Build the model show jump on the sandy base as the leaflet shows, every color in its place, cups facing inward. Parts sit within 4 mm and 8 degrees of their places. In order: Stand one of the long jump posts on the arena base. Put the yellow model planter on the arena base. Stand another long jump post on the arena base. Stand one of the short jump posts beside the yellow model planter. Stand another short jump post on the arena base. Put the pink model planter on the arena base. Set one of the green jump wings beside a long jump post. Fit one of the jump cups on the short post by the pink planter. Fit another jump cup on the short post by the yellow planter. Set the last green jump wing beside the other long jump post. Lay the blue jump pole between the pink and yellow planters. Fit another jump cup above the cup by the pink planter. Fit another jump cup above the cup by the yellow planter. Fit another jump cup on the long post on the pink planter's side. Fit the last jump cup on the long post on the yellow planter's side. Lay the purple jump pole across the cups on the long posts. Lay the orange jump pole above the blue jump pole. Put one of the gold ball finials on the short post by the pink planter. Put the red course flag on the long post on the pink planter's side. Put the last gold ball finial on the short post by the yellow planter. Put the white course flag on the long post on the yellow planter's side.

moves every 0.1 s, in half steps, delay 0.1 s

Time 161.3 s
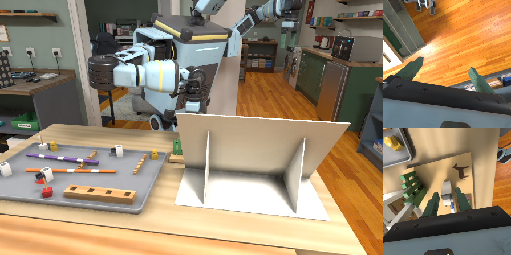C523 R503600472499600501513499599039e429539451 L631530601500600501568500573110e598489669

hold
R500482500e498488499
R498462499e500478500
R493444496e490478503
R484440492
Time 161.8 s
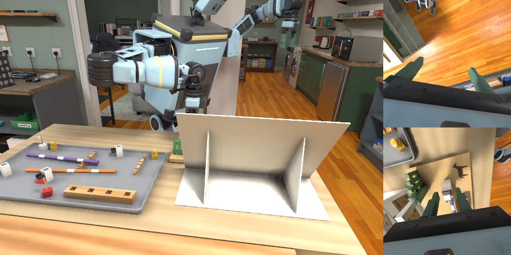C523 R503595472499600501513499599039e429536451 L631530601500600501568500573110e598489670

R459446478500502500500
R431462462500504500500
R404482446500506500500
R387500441500508500500
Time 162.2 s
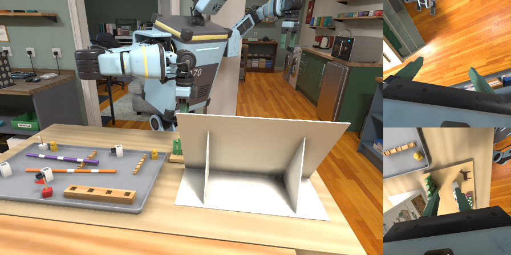C523 R492585466500600500515500599039e418532456 L631530601500600501568500573110e598489670

R381510441499510502500
R380512443499512502500e410492590
R381514445500512500500e426494589
R379516446500512500500e437494586
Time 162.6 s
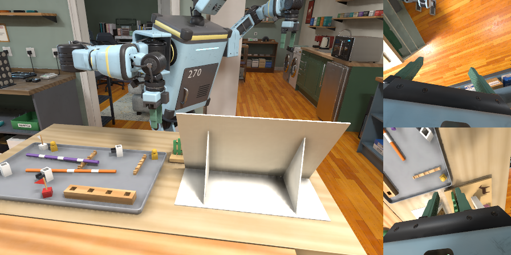C523 R467587453500600501523499597039e396530474 L631530601500600500568500573110e598489670

R376516449499512502500e450492578
R376516454499514502500e462494569
R377514456499514502500e468494563
R374516460499514502500e478496552
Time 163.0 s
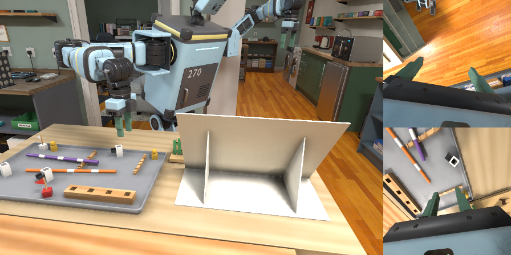C523 R441590442500600501532499595039e384529491 L631530601500600500568500573110e598489670

R374514460500514500500e483496543
R375514464500514500500e486498535
R372514465499514502500e491500527
R374514468497514501500e494502517
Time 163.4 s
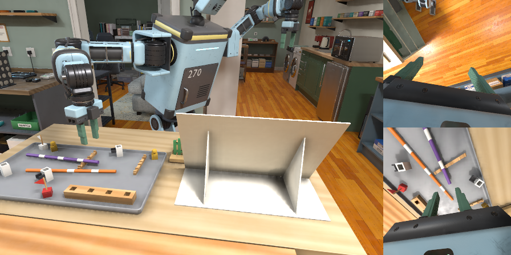C523 R414593434500600501542499591039e380528501 L631529601500600500568500573110e598489670

R372516472499514502500e497506509
R372512474500514500500e500506500
R372516478500512500500e503508491
R372516478499510502500e506512481
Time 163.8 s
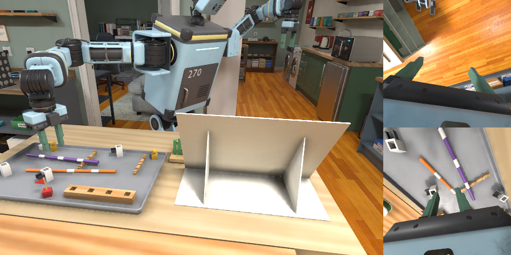C523 R386597427501600501551498586039e380529503 L631530601500600501568500573110e598489670

R374514480499510502500
R379514484499510502500
R393516487
R413518488499504502500
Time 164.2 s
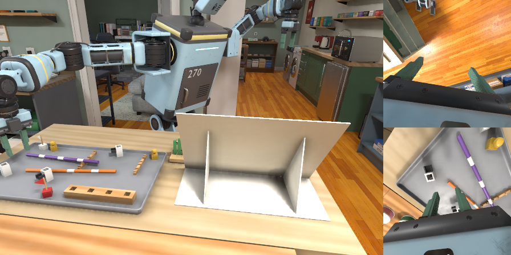C523 R359600424501600501557499582039e382532497 L631530601500600500568500573110e598489670

R442524491499504502500
R470532494
R491528495
R499518496
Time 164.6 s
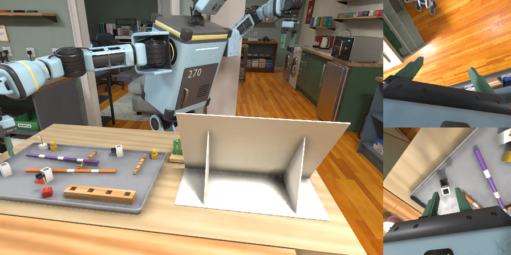C523 R348605423500600501558499581039e386536488 L631530601500600501568500573110e598489670

hold
hold
hold
hold
hold
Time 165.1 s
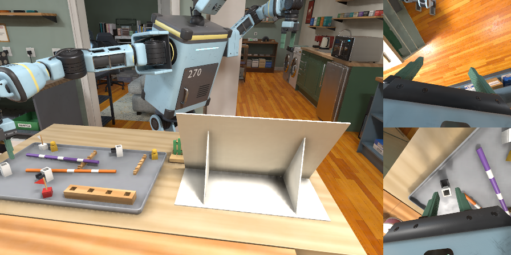C523 R348607422500600501558499581039e387537487 L631530601500600501568500573110e598489670

R501512498
R501524496498500499500
R502530494
R501528498
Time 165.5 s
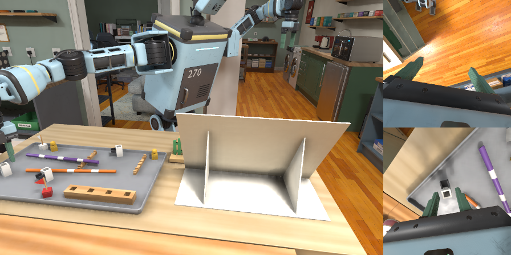C523 R348610422500600500558500581039e388538486 L631530601500600501568500573110e598489670

R501520498
hold
R500502500
hold
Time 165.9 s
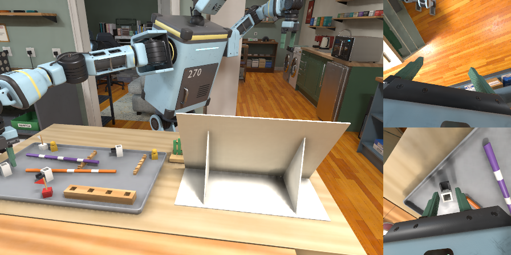C523 R348614421500600500558500581039e389541485 L631530601500600501568500573110e598489670

R499500502500500500461
R500500500
hold
hold
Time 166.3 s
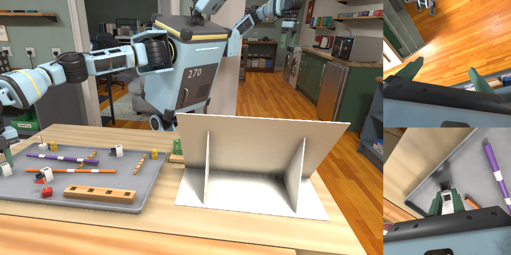C523 R348614421500600500558500581022e389541485 L631530601500600501568500573110e598489670

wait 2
R500484500
R504466499
R523458501
R546458501500498500500
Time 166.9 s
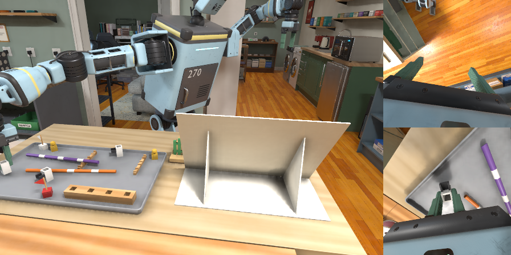C523 R349610421500600500558500581022e388539486 L631530601500600501568500573110e598489670

R574456500500496500500
R596458499501494498500
R609460501501494498500
R620460502501492498500
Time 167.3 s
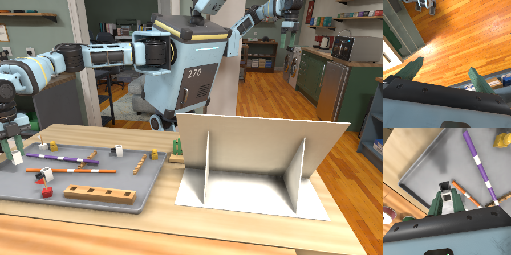C523 R363601422499600500556500583022e383532495 L631530601500600501568500573110e598489670

R624464502501492498500e495490515
R626468502501492498500e499496502
R628470503501490498500e503496491
R626472507501488498500e508496484
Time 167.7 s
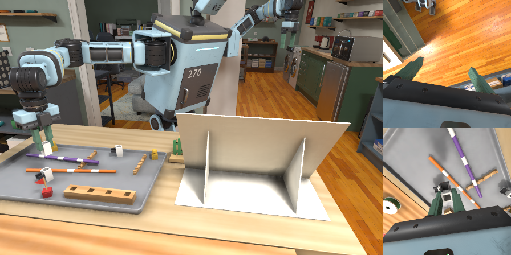C523 R389593423500600500551500586022e381529499 L631530601500600501568500573110e598489669

R626474507501488498500e511498474
R630474508503488499500e513500467
R628470508501490498500e519500458
R628474509501488498500e525504451
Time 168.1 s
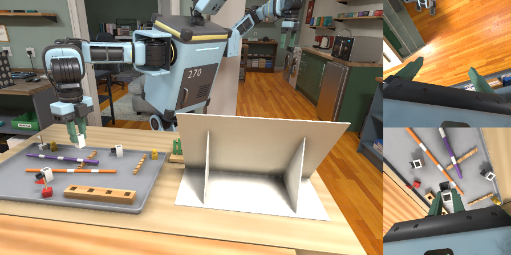C523 R416587425500600500544500590022e383528494 L631529601500600500568500573110e598489670

R626472513501488498500e531506445
R626470513500488500500
R625472513500488500500
R626474515503488499500
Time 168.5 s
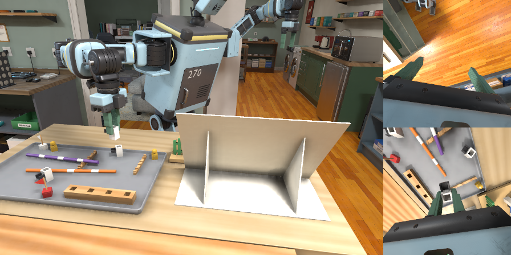C523 R444581428500600500536500593022e390529483 L631530601500600501568500573110e598489669

R625474517503488499500
R625472517500488500500
R625476519500488500500
R626480521501490498500
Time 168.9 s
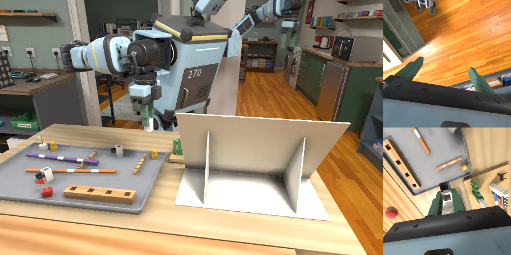C523 R470575431499600500527500596022e403530467 L631530601500600501568500573110e598489669

R626488521501490498500e595502437
R628496522500490500500
R627500524500490500500
R628504526501490498500
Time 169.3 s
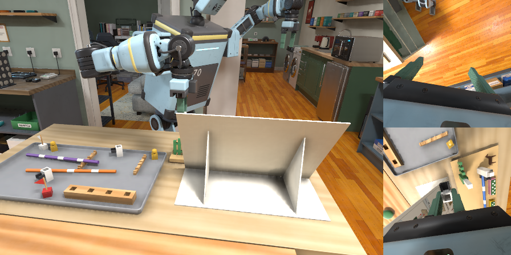C523 R497572436499600501520500598022e424531453 L631530601500600501568500573110e598489669

R628504526499492497500
R628504528498494499500e620498477
R625502530500496500500
R627502530
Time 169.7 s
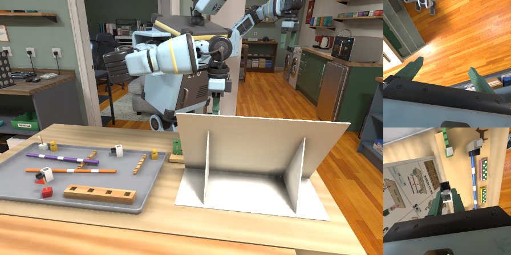C523 R525573442499600500514500599022e449532446 L631530601500600501568500573110e598489669

R624504532
R626504532
R626502534e620492526
R626504534e621490537
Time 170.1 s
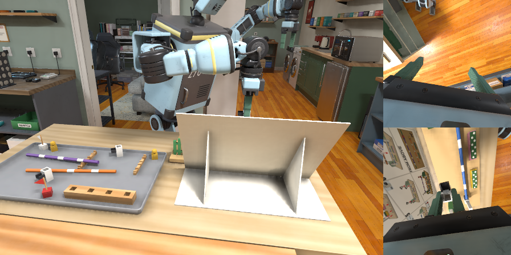C523 R552573449499600501513499599022e476532447 L631530601500600501568500573110e598489669

R624506533e619492549
R621512535e617496559
R607518532e602498562
R588524528
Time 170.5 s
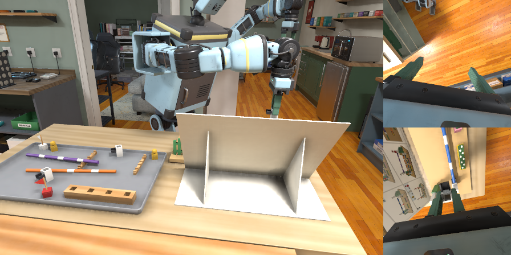C523 R575574456499600501513499599022e503530458 L631530601500600501568500573110e598489669

R554526514499498497500
R524536504
R505530497
R501514498
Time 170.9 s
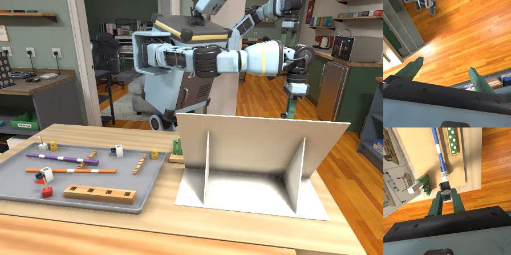C523 R592581461500600500512500599022e515532467 L631530601500600501568500573110e598489669

R499504497
R500502500
hold
hold
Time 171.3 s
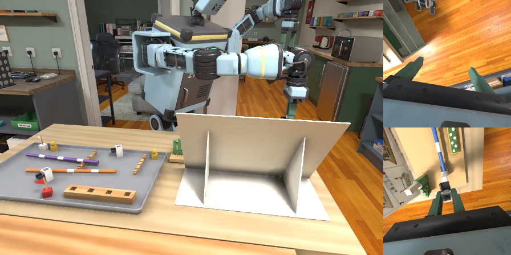C523 R592583461500600500512500599022e515533467 L631530601500600501568500573110e598489670

hold
R487500500
R478502501
R473506499
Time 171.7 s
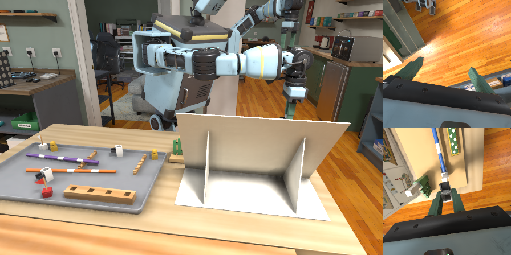C523 R590583461500600500512500599022e514533466 L631530601500600501568500573110e598489670

R475508500
R483512501
R490514503
R496518501
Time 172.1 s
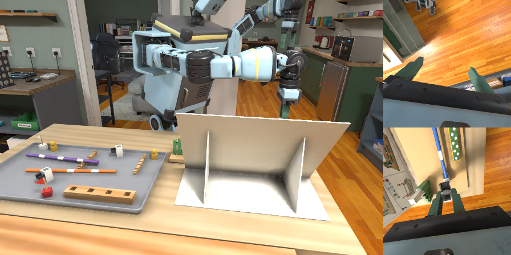C523 R586585461500600500512499599022e509535462 L631530601500600501568500573110e598489670

R500520500499500502500
R500514500
hold
hold
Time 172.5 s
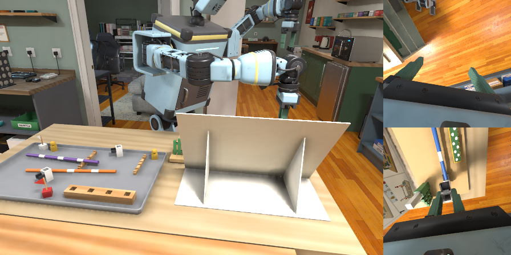C523 R585588462499600500512500599022e509537462 L631530601500600501568500573110e598489670

R500520500
R500542500
R500554500
R500548500
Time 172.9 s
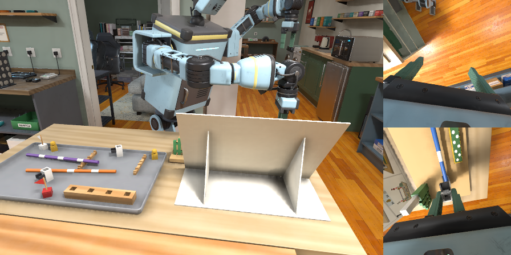C523 R585594462499600500512500599022e509539462 L631530601500600501568500573110e598489670

R500534500
R500516500e500500500
hold
hold
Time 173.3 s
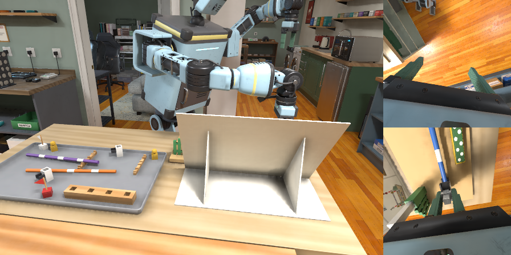C523 R585600462499600500512500599022e509543463 L631530601500600501568500573110e598489669

hold
R500500500500500500517
hold
hold
hold
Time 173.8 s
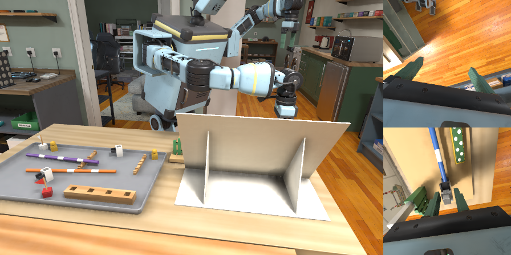C523 R585600462499600500512500599039e509542462 L631530601500600501568500573110e598489669

hold
hold
R500482500
R498462499
R492444497500502500500
